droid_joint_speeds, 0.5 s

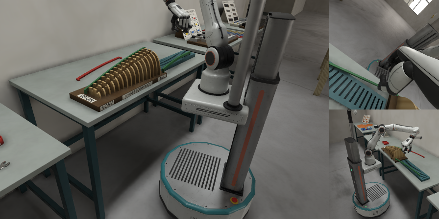R joints 40 27 74 -77 144 90, 389 -389 1043, 0 0 -100, -99 15 0, 11, tips 24 43 155, 25 90 156, 9 62 105, -14 57 94, -31 55 85. Torso joints 453. Base. Camera -56 1149 1381, 28 -81 -51, -93 -35 6

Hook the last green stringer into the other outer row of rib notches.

[0.00, 0.10, 0.26, 0.47, -0.61, 0.56, 0.92, 0.000, 0.000, 0.000, 0.000, 0.000, 0.000, 0.000, 0.000, 0.000, 0.000, 0.000, 0.000, 0.000, 0.000, 0.000, 0.000, 0.000, 0.000, 0.000]
